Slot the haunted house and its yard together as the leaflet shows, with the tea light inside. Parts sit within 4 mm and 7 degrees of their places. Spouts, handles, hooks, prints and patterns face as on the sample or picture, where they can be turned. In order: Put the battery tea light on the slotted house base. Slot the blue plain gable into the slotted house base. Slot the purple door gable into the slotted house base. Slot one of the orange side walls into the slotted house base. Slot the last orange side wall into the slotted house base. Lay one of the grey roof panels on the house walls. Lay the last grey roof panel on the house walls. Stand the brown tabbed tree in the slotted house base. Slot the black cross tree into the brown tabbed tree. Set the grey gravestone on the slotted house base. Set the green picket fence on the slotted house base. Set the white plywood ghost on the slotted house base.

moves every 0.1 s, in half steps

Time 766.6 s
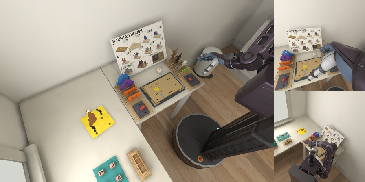C559 R585637373439579495501507600081t513490603i518589604m503590605r489590602l476588586e654568390

hold
R500496500
R500484500e500484500
R500466498e500466500
R498450498e500452500
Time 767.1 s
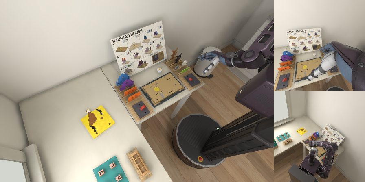C559 R585634373439579495501507600081t513490603i518589604m503590605r489590602l476588586e654566390

R498442498e504450503
R500446500e504452503
R500450500e502454500
R500456500e500454500
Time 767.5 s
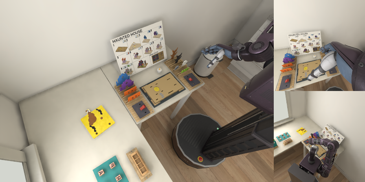C559 R585624373439579495501507600081t513490603i518589604m503590605r489590602l476588586e655556390

R498456498e498454500
R500456498e498454500
R500454498e500454500
R500460500e498456498
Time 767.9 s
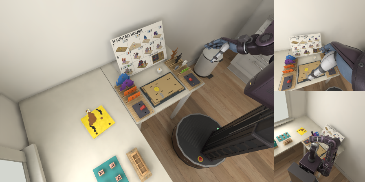C559 R585615373439579495501507600081t513490603i518589604m503590605r489590602l476588586e654547390

R500474500e495462495
hold
hold
hold
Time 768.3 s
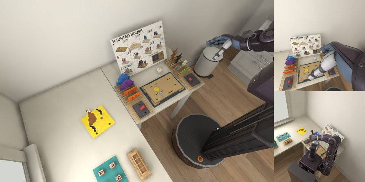C559 R585612373439579495501507600081t513490603i518589604m503590605r489590602l476588586e654542390

hold
hold
R498498498
B502504503
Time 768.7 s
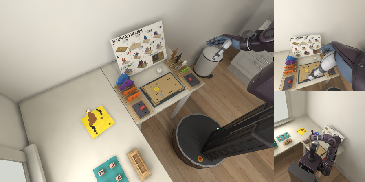C559 R585612373439579495501507600081t513490603i518589604m503590605r489590602l476588586e654542390

B506513509
B511524517
B516534525
B520542531
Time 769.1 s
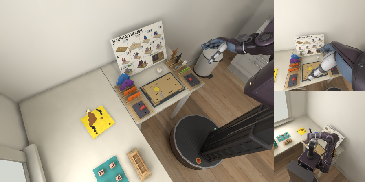C559 R576611365439579492497507600081t513490603i518589604m503590605r489590602l476588586e643543385

B523550537
B526556541
B527560544
B528564546
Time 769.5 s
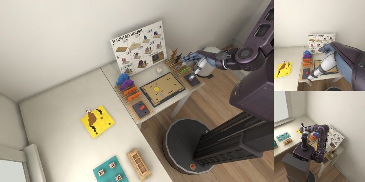C559 R551611343440579485485507599081t513490603i518589604m503590605r489590602l476588586e616543370

B528564547
B528563546
B527561544
B525556540
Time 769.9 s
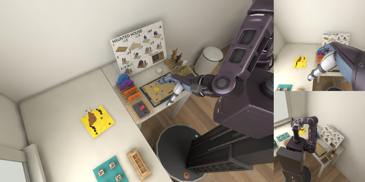C559 R525612313443579478472507596081t513490603i518589604m503590605r489590602l476588586e587542349

B523550537
B519541531
B516533524
B511523517
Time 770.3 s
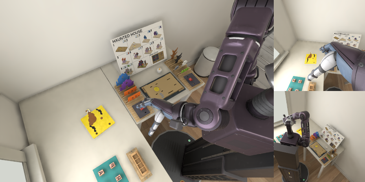C559 R510612290445579473464507593081t513490603i518589604m503590605r489590602l476588586e568543332

B507513510
hold
hold
hold
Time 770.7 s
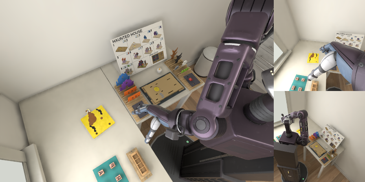C559 R508611287446579472462507592081t513490603i518589604m503590605r489590602l476588586e565542329

hold
hold
hold
R500502498
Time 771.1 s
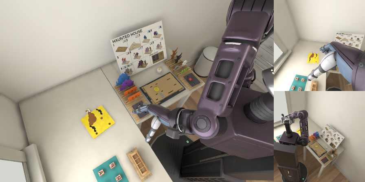C559 R508611287446579472462507592081t513490603i518589604m503590605r489590602l476588586e565542329

R503506494496500497500
R508512489491498493500
R511518479486496488500
R514524474480496485500
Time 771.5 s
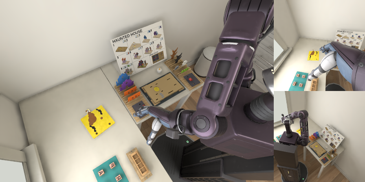C559 R509613285448579468462511592081t513490603i518589604m503590605r489590602l476588586e563543330

R519530467475494480500
R526532460469494475500e459524528
R534532452466494471500e450530533
R538528447460494468500e448536537
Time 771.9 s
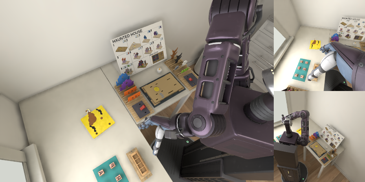C559 R515619277463578450462536585081t513490603i518589604m503590605r489590602l476588586e556547335

R545526442455494463500e446542538
R550518439450496458500e443548542
R554506435444498453500e440558546
R556494436441500449500e440566550
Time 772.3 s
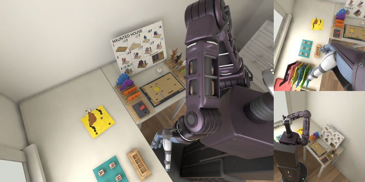C559 R525622264484565426475570567081t513490603i518589604m503590605r489590602l476588586e545556342

R558480440438502444500e440578552
R555462444434504439500e441588554
R548444451431506437500e445600554
R536430461429510433500e451608553
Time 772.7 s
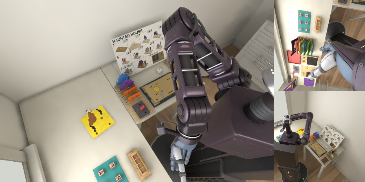C559 R536615253500530405509595530081t513490603i518589604m503590605r489590602l476588586e534572352

R522416477430512429500e458618552
R503404492429514424500e466628551
R482398511427518422500e476638551
R463398533425520418500e489646549
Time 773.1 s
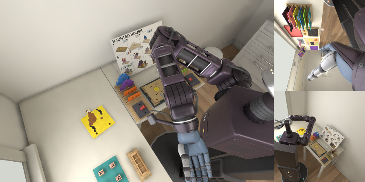C559 R537596251494485401555582484081t513490603i518589604m503590605r489590602l476588586e528595362

R441404556426522414500e501650547
R422414577427522410500e516652541
R406430599427522406500e529652533
R392450623424522403500e546652531
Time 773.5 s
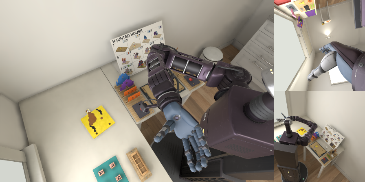C559 R522578265460454421582522447081t513490603i518589604m503590605r489590602l476588586e530622370

R385478644424520401500e561648527
R383504660424518401500
R387536671424518403500
R394568680421520405500
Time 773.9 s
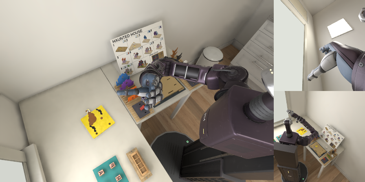C559 R498577297422461451562443447081t513490603i518589604m503590605r489590602l476588586e543649375

R410596682422520411500
R427622685424522416500
R450640683425524420500e624580507
R471654678427528424500
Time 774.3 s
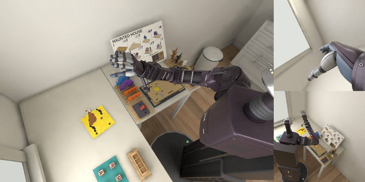C559 R483597329404489473517404477081t513490603i518589604m503590605r489590602l476588586e565668377

R495664677430532429500
R515674678436538432500
R540672678443542435500
R562670679449546436500
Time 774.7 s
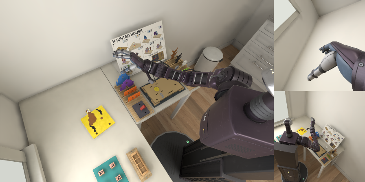C559 R485635369406532492467410529081t513490603i518589604m503590605r489590602l476588586e590675378

R583658672455548439500
R602644665460548441500
R615624651466548446500e603468514
R621604636471546451500
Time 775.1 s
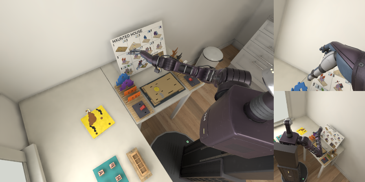C559 R504664401424565505452439563081t513490603i518589604m503590605r489590602l476588586e613670382

R622582618476542456500
R618564603480538461500
R610548588481534465500e560450519
R600534572482532469500e550450520
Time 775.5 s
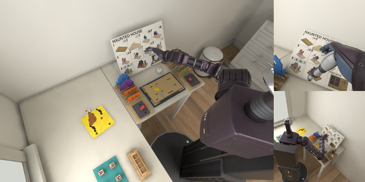C559 R527678422445583510457462582081t513490603i518589604m503590605r489590602l476588586e627662385

R590522560486528472500e540450518
R578514548487524476500e532456515
R565508538491520478500e525462512
R556504531493518483500e521466511
